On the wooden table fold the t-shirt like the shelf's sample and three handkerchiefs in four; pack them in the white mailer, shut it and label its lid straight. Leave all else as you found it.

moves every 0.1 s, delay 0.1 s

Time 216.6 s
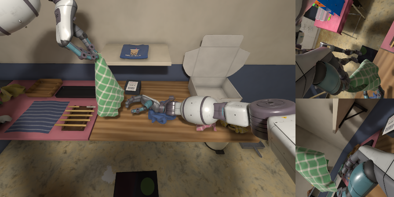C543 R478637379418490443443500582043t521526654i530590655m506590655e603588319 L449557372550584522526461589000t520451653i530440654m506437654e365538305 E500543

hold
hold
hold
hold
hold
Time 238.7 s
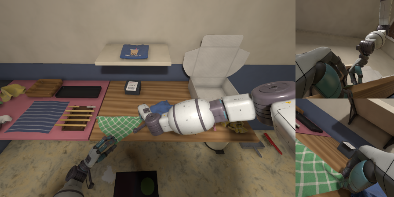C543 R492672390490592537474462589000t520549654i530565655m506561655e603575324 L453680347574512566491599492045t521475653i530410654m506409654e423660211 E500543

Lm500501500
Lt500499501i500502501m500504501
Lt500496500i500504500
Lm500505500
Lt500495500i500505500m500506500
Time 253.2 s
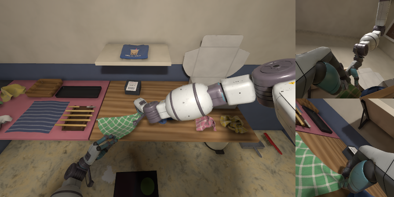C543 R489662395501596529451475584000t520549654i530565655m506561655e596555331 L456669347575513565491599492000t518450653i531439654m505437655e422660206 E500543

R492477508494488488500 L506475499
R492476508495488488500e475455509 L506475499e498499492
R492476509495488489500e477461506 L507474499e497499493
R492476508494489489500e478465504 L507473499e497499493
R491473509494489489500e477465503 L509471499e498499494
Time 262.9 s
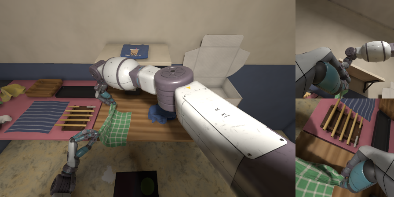C543 R442655404552585500418550526000t520550654i530564655m506561655e520568331 L433653344572499569547575453000t518450653i531439654m505437655e428657189 E500543

R494506499 L493507500
R498503499 L499503499500500501500
L501499500
hold
hold
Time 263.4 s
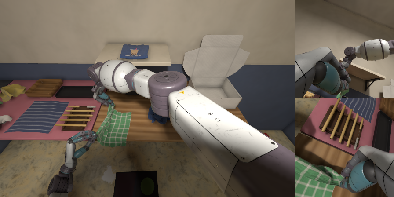C543 R440657404552585500418550527000t520550654i530564655m506561655e517570330 L431654344572500570545576454000t518450653i531439654m505437655e427657189 E500543

hold
hold
hold
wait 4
R504502500 L505502500503500503500
R508504500e510506502 L511505500505500506500
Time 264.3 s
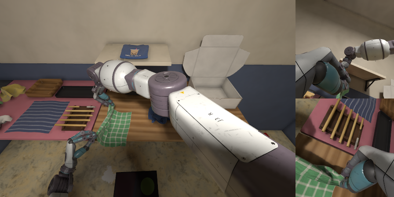C543 R440657404552585500418550527000t520550654i530564655m506561655e518570330 L432655344572500570544578455000t518450653i531439654m505437655e428658190 E500543

R514506500e517511503 L518508500507500509500
R518507500 L522509499509501511500
R519507500 L525510499510501513500
R519508499 L525511499510501513500
R518509498 L524511499510501513500e506503511
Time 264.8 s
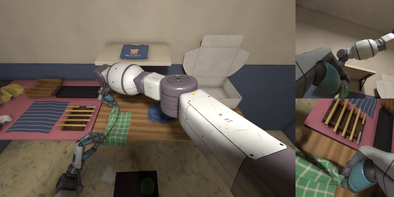C543 R449660404552585501418550527000t520550654i530564655m506561655e528574332 L443660344571503570527591468000t518450653i531439654m505437655e434660194 E500543

R518510499 L523512499510501512500e503502510
R518511499 L522514499508501511500
R518513499 L522516499507500511500
R518513499e516511499 L522516499506500511500
R518514499e516516498 L522517499505499510500
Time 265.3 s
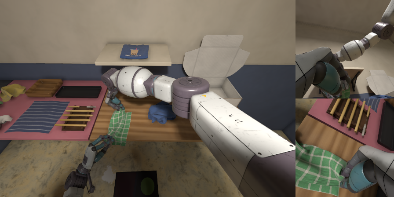C543 R458666403552585501418550527000t520550654i530564655m506561655e538577333 L455667343570507571508598483000t518450653i531439654m505437655e438661199 E500543

R518514499e516515498 L521517499505499510500
R518515499 L521517499506500510500
R514510500 L517513500505500508500
R510508500 L512510500503500506500
R505505499 L506506499
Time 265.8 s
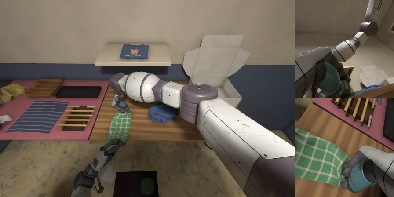C543 R466673403552585500418550527000t520550654i530564655m506561655e545583332 L465675343568511573493599491000t518450653i531439654m505437655e441662200 E500543

hold
hold
hold
hold
Rt503514495i499491496m500497497 Lt505486496i499507497m501505497
Rt502503498i499501499m500506499 Lt504497498i499496500m501496498
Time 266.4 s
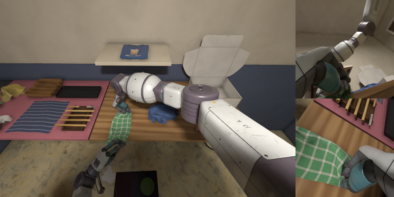C543 R467673403552585500418550527000t520550654i530564655m506561655e546583332 L465675343568512573492599491000t518450653i531439654m505437656e441662201 E500543

Rt501490499i500515501m500513499 Lt503510500i499485501m501487499
Rt501485500i500517501m500514500 Lt503515500i499482500m501487498
Rt501483500i500515499m500515500 Lt503516501i499482499m500486500
Rt500491501i500505499m500509501 Lt501509500i500491499m500492500
Rt500498500 Lt500503500i500497500m500496501
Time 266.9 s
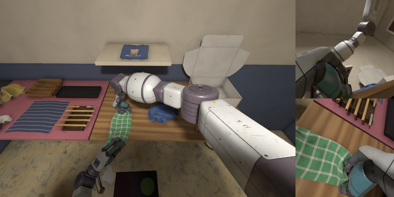C543 R467673403552585500418550527025t521535653i530581655m506580654e546583332 L465675343568512573492599491025t521465653i529419654m506420654e441662201 E500543

Rm500501500 Lt500499500i500501501
R500499500
R500498500 Li500501500
R500498500
R500498500
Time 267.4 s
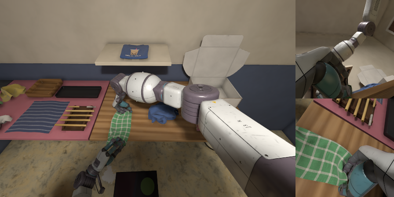C543 R467673403552585500418550527024t521536653i530581655m506580654e546583332 L465675343568512573492599491024t522464653i530420655m506419655e441662201 E500543

R500498502 L500500499
R500498505 L500500498
R500498508 L499500494
R500498511 L497500491
R500496514 L494500487
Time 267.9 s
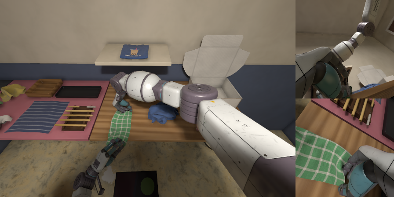C543 R467672406552585500418550527024t521536653i530581655m506580654e543582332 L465675341568512573492599491024t522464653i530420654m506419655e441661199 E500543

R500492516 L492500485e494497486
R500485515 L490500483
R501477511 L489499483
R504471506 L490499485
R506468500e515482507 L492499489
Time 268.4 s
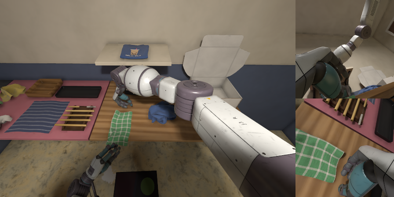C543 R467662412552585500418550526024t521536653i530581655m506581654e541578333 L460675333568512573492599491024t522464653i530420654m506419655e439660191 E500543

R506474498e515484506 L495500494
R502487498
R500499499
R499500500
hold
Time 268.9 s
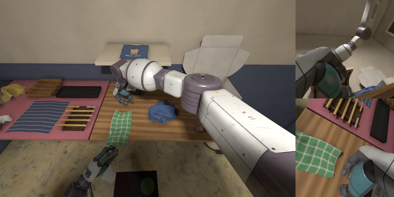C543 R469656411552585501418550527024t521536653i530580655m506581654e545573335 L458675331568512573492599491024t522464653i530420654m506419655e438659190 E500543

hold
hold
R500500499 L500501499
hold
hold
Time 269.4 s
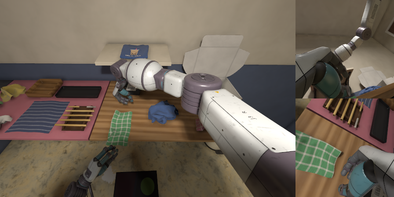C543 R469656411552585500418550527024t521536653i530580655m506581654e545574335 L458676331568512573492599491024t522464653i530420654m506419655e438659190 E500543

hold
R498500492499499503500t500497500i500502500m500502500
R496500483499498506500t500494500i500506500m500506500
R495500473499497510500t500491500i500509500m500509500
R494500466498496514500t500489500i500511500m500511500
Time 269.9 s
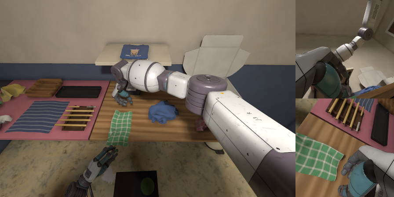C543 R467656405545589501413544524035t521531653i530586655m506586654e554576334 L458676331568512573492599491024t522464653i530420654m506419655e439659190 E500543

R494501461497495516500t500488500i500511500m500511500e545517493
R494502461497495515500t501488500i500511500m500511500e542518491
R493504462497496514500t501491500i500509500m500509500e536519490
R493511462497496513500
R494514463498496512500
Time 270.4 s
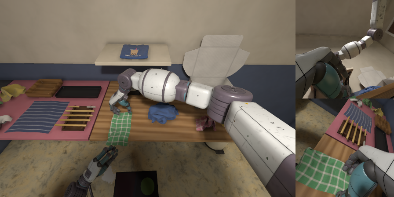C543 R462658385521598500403521515065t522516653i530601655m506601654e574586330 L458675331568512573492599491024t522464653i530420654m506419655e438659190 E500543

R495515464499496511500t500499500
R495516464499496510500
R495517465499496510500e520521484
R496521469499497509500e516520485
R497524476499498507500
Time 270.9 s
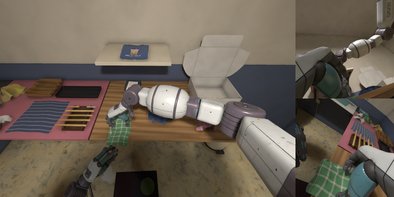C543 R459667367504600501400504508066t522515653i530601655m506601654e585597322 L458675331568512573492599492024t522464653i530420654m506419655e438659190 E500543

R498525485
R499520494
R499512498
hold
hold
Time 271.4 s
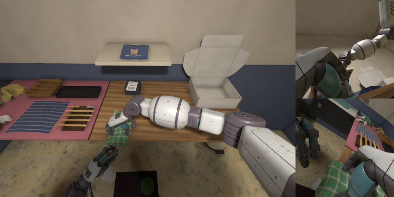C543 R458675363501600500400501507066t522515653i530601655m506601654e585603318 L458676331568512573492599491024t522464653i530420654m506419655e438659190 E500543

hold
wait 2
R500500501
R500499501
hold
hold
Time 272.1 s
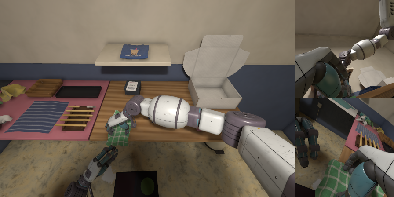C543 R458675363501600500400501507066t522515653i530601655m506601654e585603318 L458676331568512573492599491024t522464653i530420654m506419655e438659190 E500543

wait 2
R500501500
R500502500
R500502500
R500502500
hold
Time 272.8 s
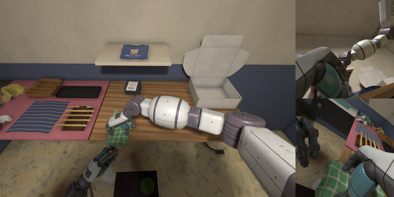C543 R458676363501600500400501507066t522515653i530601655m506601654e585603318 L458676331568512573492599491024t522464653i530420654m506419655e438659190 E500543

R500502500
hold
hold
hold
R500500499
R500501497
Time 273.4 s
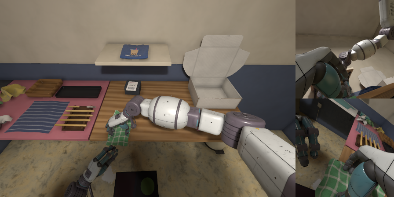C543 R458676363501600500400501507066t522515653i530601655m506601654e585603318 L458676331568512573492599491024t522464653i530420654m506419655e438659190 E500543

R500502495
R500502494
R500502493500499500500
R500502492
R500502492i500499500
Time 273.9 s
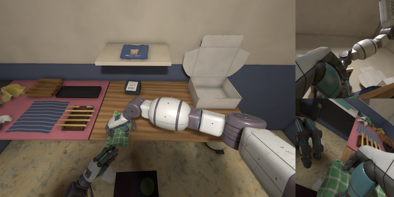C543 R458676360500600500400500507066t522515653i530602655m506601654e586604317 L458676331568512573492599491024t522464653i530420654m506419655e438659190 E500543

R500502492
R500502494
hold
hold
R501502499
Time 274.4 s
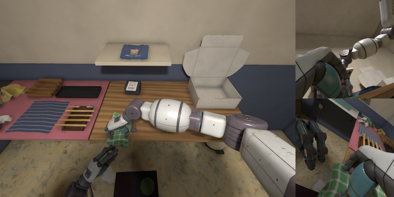C543 R458676358500600500400500507066t522515653i530601655m506601654e587604317 L458676331568512573492599491024t522464653i530420654m506419655e438659190 E500543

hold
hold
hold
hold
hold
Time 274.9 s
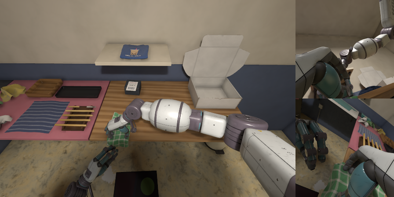C543 R458676358500600500400500506066t522515653i530601655m506601654e587604317 L458676331568512573492599491024t522464653i530420654m506419655e438659190 E500543

hold
hold
hold
hold
hold
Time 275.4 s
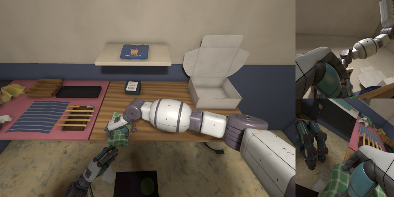C543 R458676358500600500400500506066t522515653i530601655m506601654e587604317 L458676331568512573492599491024t522464653i530420654m506419655e438659190 E500543

hold
hold
hold
hold
hold
